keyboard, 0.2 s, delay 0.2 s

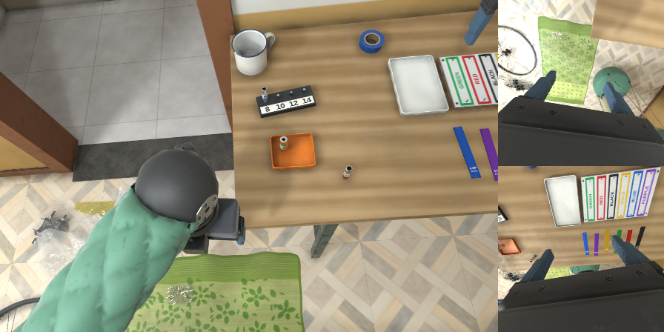R 408 528 472, 0 100 0, 98 0 17, 110. L -113 570 126, -2 100 -3, 100 2 -5, 90. Camera 779, -8 92 39, 100 8 0

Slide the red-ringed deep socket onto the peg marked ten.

L> d30 f11 w19 e8 j1 x13
